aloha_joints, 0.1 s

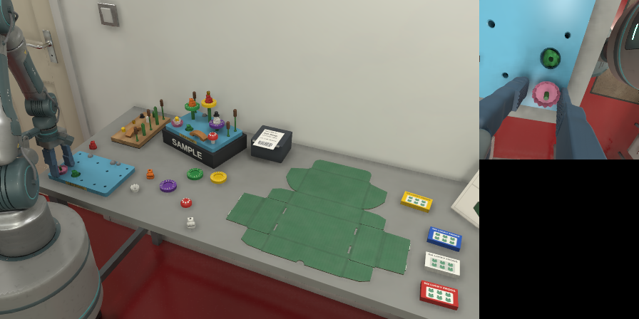R joints -34 25 133 6 26 -63, 325 217 29, -9 0 -100, -100 -2 9, 52. Torso joints 134. Base. Camera -438 -874 901, 73 37 -57, 45 -89 -1
[-0.602, 0.436, 2.329, 0.111, 0.453, -1.094, 0.58, 0.134, 0.000, 0.000, 0.000]

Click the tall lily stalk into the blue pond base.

[-0.605, 0.421, 2.330, 0.109, 0.465, -1.088, 0.58, 0.134, 0.000, 0.000, 0.000]
